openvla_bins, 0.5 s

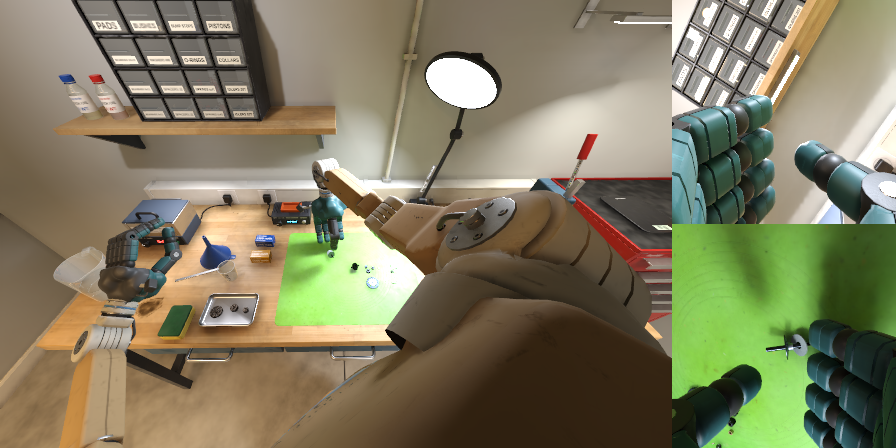R -15 60 866, 8 91 41, -21 -39 90, 37, tips 0 -33 180, 43 30 183, 14 30 183, -14 30 183, -43 30 183. L -481 22 607, 9 -89 45, 51 43 75, 16, tips 0 23 180, 43 -19 183, 14 -19 183, -14 -19 183, -43 -19 183. Camera 731, 0 -71 -70

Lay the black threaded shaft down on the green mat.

127 117 120 128 128 128 62 128 128 128 128 128 128 128 128 128 128 128 128 128 128 128 128 128 128 128 128 128 27 128 128 128 128 128 128 128 128 128 128 128 128 128 128 128
